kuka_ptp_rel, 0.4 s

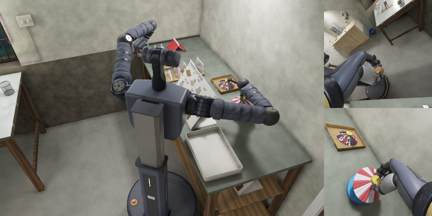R joints 52 78 -61 112 -135 63 -115, 529 -419 153, 6 1 -100, 93 -37 5, 26, tips 15 22 125, 21 65 125, 4 62 127, -13 56 122, -27 58 109. L joints 116 20 -138 47 116 -116 150, 593 351 321, -1 0 -100, 76 -65 -1, 17, tips 15 -31 124, 23 -64 125, 6 -63 125, -10 -43 56, -22 -41 51. Torso joints 716. Base. Camera -877 -356 1273, 69 26 -68, 32 -95 -3

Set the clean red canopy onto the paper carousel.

R: PTP_REL {A1 0.71, A2 0.07, A3 0.50, A4 0.32, A5 0.82, A6 1.22, A7 -0.36}
R: GRIP(41.1)
R: SET_thumb({thumb_x 0.0, thumb_y -7.4, thumb_z -0.9})
R: SET_index({index_x 0.1, index_y 10.9, index_z 0.1})
R: SET_middle({middle_x 0.1, middle_y 14.0, middle_z -0.8})
R: SET_ring({ring_x 0.0, ring_y 13.7, ring_z -0.1})
R: SET_little({little_x -1.1, little_y 13.7, little_z 0.0})
L: GRIP(2.3)
